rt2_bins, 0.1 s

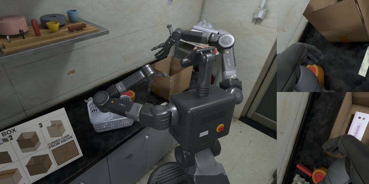R 642 -38 355, 27 84 -47, 42 -55 -73, 93, tips 15 -8 124, 21 101 126, 4 101 126, -13 102 122, -28 101 104. L 431 100 204, 3 -1 -100, -90 43 -3, 76, tips 15 -1 124, 22 -93 126, 4 -93 125, -13 -92 122, -27 -92 108. Base. Camera -488 574 934, 74 -32 -60, -38 -92 2

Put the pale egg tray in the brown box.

0 128 128 128 128 128 128 6 128 128 128 128 128 128 128 128 128 128 128 128 128 128 128 128 128 128 128 128 128 53 128 128 128 128 128 128 128 128 128 128 128 128 128 128 128 123 136 134
